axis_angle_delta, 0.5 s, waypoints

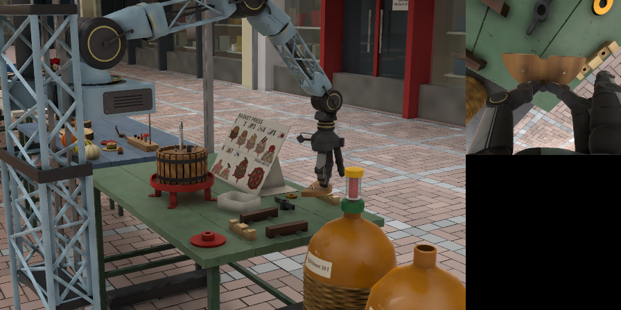R 864 -54 126, 0 0 -100, 88 47 0, 11, tips 0 -19 175, 30 106 171, 0 15 176, -30 106 171. Camera -624 -1579 707, 57 79 -23, 81 -58 -1

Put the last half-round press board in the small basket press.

position: -4.8 13.6 8.9; rotation: 0.01 0.02 1.00 32.0; gripper: 0.0; thumb: 0.0 2.1 -1.0; index: 0.0 0.2 -0.1; middle: 0.0 -3.2 -1.7; ring: 0.0 0.2 -0.1
